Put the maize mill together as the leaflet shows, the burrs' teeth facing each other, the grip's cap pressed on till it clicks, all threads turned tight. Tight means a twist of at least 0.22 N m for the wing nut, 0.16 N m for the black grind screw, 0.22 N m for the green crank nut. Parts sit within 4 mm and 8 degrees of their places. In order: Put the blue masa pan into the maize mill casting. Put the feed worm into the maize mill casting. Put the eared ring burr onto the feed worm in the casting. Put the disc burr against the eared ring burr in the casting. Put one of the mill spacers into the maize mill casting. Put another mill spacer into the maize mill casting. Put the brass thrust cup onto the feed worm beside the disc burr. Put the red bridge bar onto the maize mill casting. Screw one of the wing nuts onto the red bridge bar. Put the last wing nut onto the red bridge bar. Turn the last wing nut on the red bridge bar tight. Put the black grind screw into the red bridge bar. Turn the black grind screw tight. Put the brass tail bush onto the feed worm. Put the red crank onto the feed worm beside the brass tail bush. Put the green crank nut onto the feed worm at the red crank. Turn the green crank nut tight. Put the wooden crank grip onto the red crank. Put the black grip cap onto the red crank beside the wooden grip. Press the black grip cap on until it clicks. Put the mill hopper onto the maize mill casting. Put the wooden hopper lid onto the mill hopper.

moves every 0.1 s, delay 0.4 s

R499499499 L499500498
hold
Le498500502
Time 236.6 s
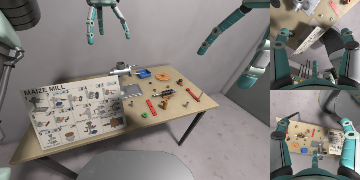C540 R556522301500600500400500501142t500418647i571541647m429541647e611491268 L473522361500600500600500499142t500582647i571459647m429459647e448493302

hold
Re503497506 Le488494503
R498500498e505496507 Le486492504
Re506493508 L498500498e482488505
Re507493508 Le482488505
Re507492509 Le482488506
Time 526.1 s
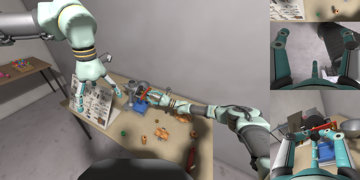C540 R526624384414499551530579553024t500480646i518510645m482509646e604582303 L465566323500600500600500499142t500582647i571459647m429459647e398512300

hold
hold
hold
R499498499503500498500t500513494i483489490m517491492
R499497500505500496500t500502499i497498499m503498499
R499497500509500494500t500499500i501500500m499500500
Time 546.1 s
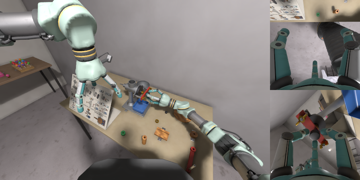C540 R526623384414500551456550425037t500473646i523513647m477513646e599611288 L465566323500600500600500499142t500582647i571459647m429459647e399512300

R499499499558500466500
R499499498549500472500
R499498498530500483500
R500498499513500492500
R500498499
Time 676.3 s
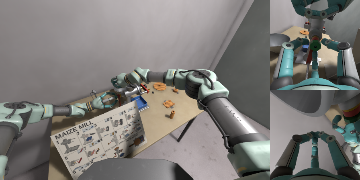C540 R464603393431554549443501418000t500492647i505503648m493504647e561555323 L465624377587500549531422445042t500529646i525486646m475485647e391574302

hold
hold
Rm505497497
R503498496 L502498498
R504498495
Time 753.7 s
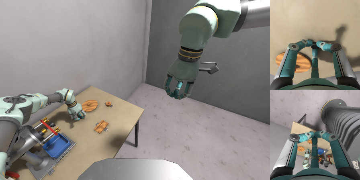C540 R540566323500600500443500418002t500489645i508502644m493503644e601497287 L393667366501600500449501414015t500513646i514492646m486492646e392571305

Rt500511494i486492490m515492490
Rt500504498i494497496m506496496
Rt500498501i502501501m498501501 L501497499
Rt500497501i502501501m498501501 L501486499
L502472499
Rt500501499i498499499m502499499 L506454498502499497500
Rt500511495i487493492m513493492 L511441498504497493500
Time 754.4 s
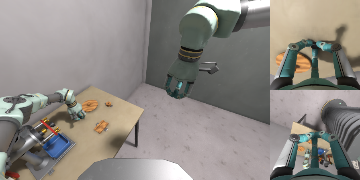C540 R540566323500600500443500418000t500491644i506501643m494502643e601497287 L393667366501600500449501414014t500513646i514492646m486492646e392571305

Rt500519489i478488483m522487483 L516433498506495487500
Ri478488483m522488483 L521431498508494484500
Rt500510494i486493490m514492490 L524432498509493481500i486506493m514507493
Rt500504498i494497497m506497497 L526433499509493481500
Rt500497501i502502501m498501501 L526433499509493480500
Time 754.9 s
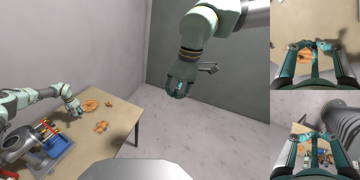C540 R540566322500600500443500418000t500491644i506501643m494502643e601497287 L396652366505600503451505413014t500513646i514492646m486492646e387562302

Ri502501501m498501501 L526433499508494480500
L526434499508494479500
Rt500502499i498499499m502499499 L526434499508494479500
Rt500511494i487493491m513493491 L526434499507494479500e490489483
Rt500519489i477488483m522487482 L526434499507495480500
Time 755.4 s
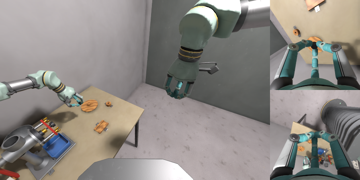C540 R540566323500600500443500418001t500490644i507502644m493502644e601497287 L406624367530594518465528411014t500513646i514492646m486492646e375551290

Ri478488483m522488483 L523442499506496482500i486506493m514506493
Rt500511495i486493491m514492491 L519453499505497485500
Rt500504498i494497497m506497497 L512470498503498490500
Rt500497501i502501501m498501501
Ri502501501m498501501
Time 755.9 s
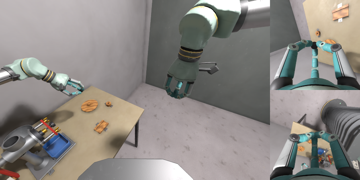C540 R540566323500600500443500418000t500492643i506501643m495501643e601497288 L418596367554578531484546413014t500513646i514492646m486492646e369546281

L501498499
Rt500502500i498499499m502498499
Rt500511495i487493492m513492491
Rt500519489i477488483m522487482
Rt500516491i481490486m519489485 Lm515505492 B499501502
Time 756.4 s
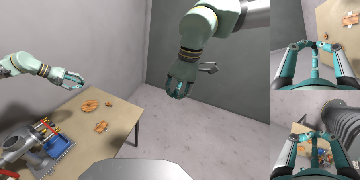C540 R540567323500600500443500418002t500489645i508502644m493503645e601497288 L422586367562570535491550414014t500513646i514492646m486492646e367545278

Rt500509495i489494492m511494492 B491505509
Rt500502499i497499499m503498499 B479512521
Rt500498500i502502501m498501501 B465520533
B455526544
Rt500499500 B448529550
Rt500506498i494497496m506496496 Li485506492 B447529552
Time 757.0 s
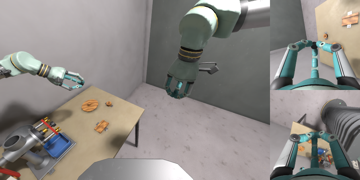C540 R540567322499600500443500418000t500492644i506501643m495501643e600497286 L421586367562571535491550414014t500513646i514491646m486491646e366545277

Rt500514493i483491488m517490488 B450528549
Rt500519488i477487481m523487481 Lt500490495 B457524542
Rt500512493i485492490m515491489 B467518532
Rt500505497i493496496m507496495 B481511520
Rt500498501i502501501m499501501 B492506510
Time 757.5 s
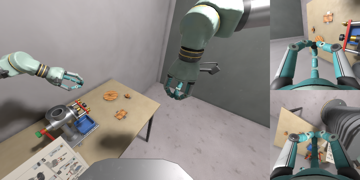C540 R540566322500600501443501418001t500490645i507503644m493502644e602497287 L421586367562570535491551414014t500512646i514491646m486491646e368545278

Rt500498501i502501501m498502501 B493509511
Ri502501501 L501500502 B485519521
Rt500501499i498499499m502499499 B475532534
Rt500511494i487493491m514493491 B467541544
Rt500518488i477488482m523487482 B462547550
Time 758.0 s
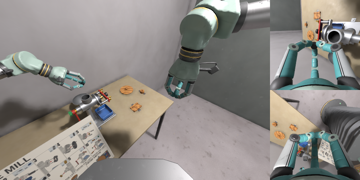C540 R541566324500600500443500418000t500491644i506502643m494502644e602498290 L423586369562570535491551414014t500512646i514491646m486491646e369545282

Rt500518489 B460548552
Rt500510494i486493491m514492490 L504498500500500500500 B463546549
Rt500504498i494497497m506497496 B468539542
Rt500497501i502501502m498501501 B476529533
Ri502501501m498501501 B485518521
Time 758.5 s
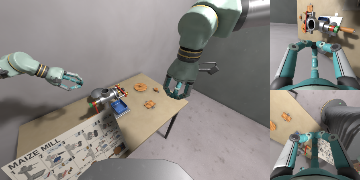C540 R538566321500600500443500418000t500492644i506502643m495502643e599496286 L420586366562570535491550414014t500512646i514491646m486491646e365545275

L505499501
Rt500501500i500500499m501499500
Rt500510495i488494492m512493492
Rt500518489i478488483m522488483 Lt500492496i485505493
Rt500519489i477488483m523488482
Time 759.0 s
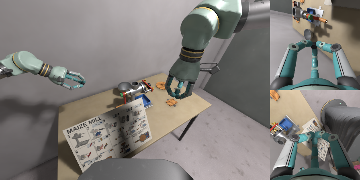C540 R541566324500600500443500418002t500489645i508502644m493503644e604498289 L423586368562570535491550414014t500512646i514491646m486491646e370545280

Rt500511494i486492491m515492490
Rt500505498i494497497m507496496
Rt500498501i502501501m498501501 Li485506492m514505493
Rt500498501i502501501m498501501
Rt500498500
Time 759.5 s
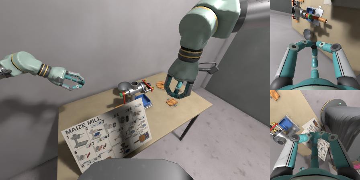C540 R539567323499600500443500418000t500492644i506501642m495502643e600497287 L421586367562571535491550414014t500512646i514491646m486491646e366545277

Rt500500499i499500499m501499499
Rt500510495i488493493m512493492 Lm515505493
Rt500518490i478488484m522488483
Rt500518489i478488483m522488482 L501498498
Rt500511494i486493490m514492490 L502499499
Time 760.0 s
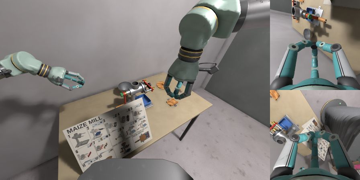C540 R540567323500600500443500418002t500489645i508503644m493503645e601497287 L422586368562570535491550414014t500512646i514491646m486491646e367545278

Rt500504498i494497497m506496497 L506508499501499497500
Rt500497501i502501501m498501501 L510520499502498493500
Ri502501501m498501501 L515537499503497488500
R501499499 L519549499504497484500
Rt500502499i498499499m502499499 L523557499505497481500
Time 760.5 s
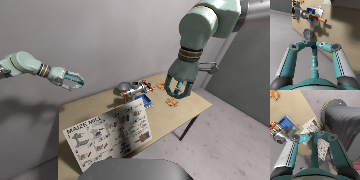C540 R540566323500600500443500418000t500492644i506501643m495502643e601497288 L422586368562570535491550414014t500512646i514491646m486491646e367545278

Rt500511494i487493491m513493491 L524560499506497480500
Rt500519489i478488483m523487482 L525561500505496479500
Ri478488483m522488482 L525561500505496479500
Rt500511494i486493490m514492490 L524562500505496479500
Rt500504498i494497497m506497497 L524562499505497480500
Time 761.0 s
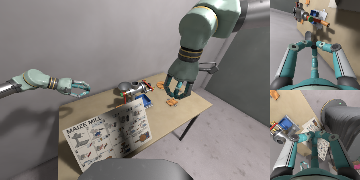C540 R540566323500600500443500418002t500489645i508502644m493503645e601497288 L428601368572557540503554416014t500512646i514491646m486491646e366556277

Rt500497501i502501501m498501501 L524563499504498480500
Ri502501501m498501501 L525562499504498479500
Ri502501501 L527560500504498480500
Rt500502499i498499499m502499499 L529556502504499481500
Rt500511494i487493491m513492491 L530542505504499486500
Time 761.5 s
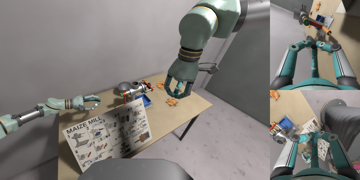C540 R540567323500600500443500418000t500492644i506501643m494502643e601497287 L438627369583530546524556421014t500512646i514491646m486491646e372582278

Rt500519489i477488482m523487482 L529526509503499491500
Rt500519489i478488482m522487482 L522510508
Rt500511494i486492490m515492489 L513502505500500499500
Rt500504498i494496497m507496496
Rt500498501i502501501m499501501 L501498499
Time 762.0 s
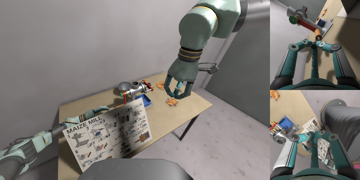C540 R540566323500600500443500418000t500491644i507502643m494502644e601497288 L450651370588503548540551424014t500512646i514491646m486491646e393609283

Rt500498501i502501501m498501501
hold
Rt500501499i498499499m502499499
Rt500511494i487493491m513493491
Rt500519489i477488483m523487482 Lt500493497m516505492
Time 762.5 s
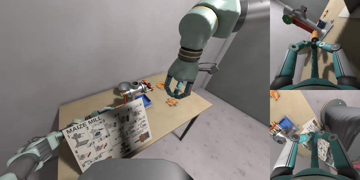C540 R540567323500600500443500418000t500491644i507502644m494502644e600497287 L455654372587500549542550424014t500512646i514491646m486491646e400613286

Rt500516491i481490486m519489485
Rt500508496i489494493m511494493
Rt500501499i497499499m503498498 Li485505492m515505493
Rt500497501i502501501m498501501
Ri502501501
hold
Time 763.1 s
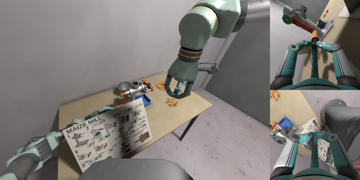C540 R540567323500600500443500418000t500492644i506501643m495502643e600497287 L455654372587500549542550424014t500512646i514491646m486490646e400613286

Rt500506497i494497496m506496496 Lt500494497m514505493
Rt500514492i483491488m517490488
Rt500520488i476487481m524487481 Li486505493
Rt500513492i484491488m516491488
Rt500506497i492496495m508495495
Rt500499500i500500501m500500501
Rt500497501i502501502m498501502
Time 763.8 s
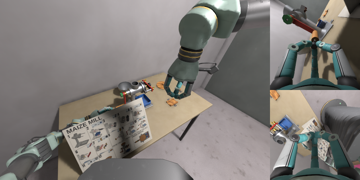C540 R540567323500600500443500418000t500492644i506501643m495502643e600497287 L455654372587500549542550424014t500512646i513490646m486490646e400613286

Ri502501501m498501501
L501499499
Rt500509496i490495493m510495493 L502499499
Rt500517490i480489485m520489484 L504500499
Rt500520488i476487481m524487480 L505500499
Rt500513493i484491489m516491488 L505499499
Rt500506497i492496495m508495495 L505499500
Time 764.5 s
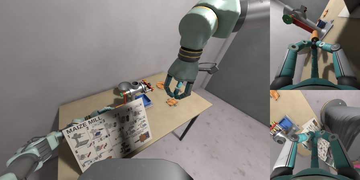C540 R540567323500600500443500418003t500489645i508502644m493503645e600497287 L455654372587500549542550424015t500512646i514490646m486490646e400613286

Rt500499500i500501500m500499500 L506498501
Rt500497501i502502502m498501502 L506498502
Ri501501501m498501501 L507498502
Rm499500500 L506498502
Rt500508496i490495494m510494494 L507498502
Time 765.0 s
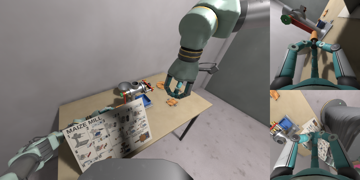C540 R540567323500600500443500418000t500492644i506501643m495502643e600497287 L456655372587500549542550424015t500512646i514490646m486490646e401613286

Rt500517491i480489485m520489485 L506498502
Rt500520488i476487481m524487481 L506498501
Rt500513493i484492488m516491488
Rt500506497i492496495m508495495
Rt500499500i500501500m500499500
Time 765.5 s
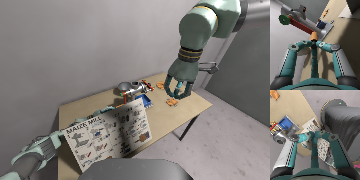C540 R540567323500600500443500418000t500490645i507502644m493502644e600497287 L459655374587500549542550424015t500512646i514490646m486490646e402614287

Rt500497501i502501501m498501501
hold
hold
Rt500509495i489494493m511494493 Lt500492496i482507490m519507490
Rt500518490i479489485m521488484 L502498500t500485492i474511483m526511483
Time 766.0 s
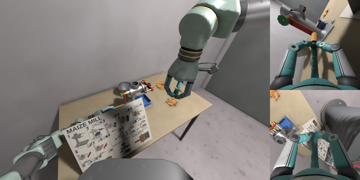C540 R540567323500600500443500418000t500490645i507502644m494502644e600497288 L460655374587500549542550424015t500512646i514490646m486490646e403614288

Rt500520488i476488481m524487480 L504498501t500482489i471514479m530514479
Rt500513492i483491488m517491487 L506498502
Rt500506496i491495494m509495494 L507498502
Rt500499500i499500500m501499500 L508498502i471513480
Rt500497501i502501501m498501501 L509498502m529513480
Rm498501501 L510498503
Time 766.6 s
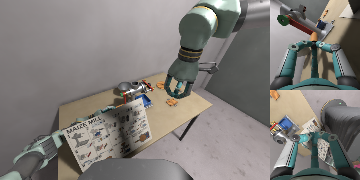C540 R540567323500600500443500418000t500492644i506501643m495502643e601497288 L460655375587500549542550424013t500511645i513491646m486491646e404614288

L511497503
Rt500508496i491496494m509495494
Rt500516491i481490486m519489485
Rt500520488i477488481m524487480
Rt500513492i483491488m517490487
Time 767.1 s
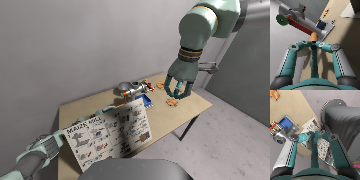C540 R540566323500600500443500418002t500489645i508502644m493503645e601497288 L462655376587500549542550424013t500510645i513491645m487490645e405614289

Rt500506497i491495495m509495494
Rt500499500i499500500m501499500
Rt500497501i502501501m498501501
Ri502501501
L505496500
Rt500505498i494497497m506497497 L503496499
Rt500514493i484491489m517491489 L501497497t499484491i472512481m528514481
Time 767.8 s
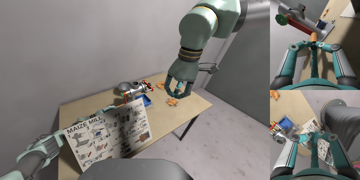C540 R540566323500600500443500418000t500491644i506502643m494502644e601497288 L462655376587500549542550424012t500510645i512491645m487490645e406614289

Rt500520488i476487481m524487481 L500497497
Rt500513493i484492489m516491489
Rt500506497i492496495m508496495
Rt500499500i501501500m499500500
Rt500498501i502501501m498501501 L502498499
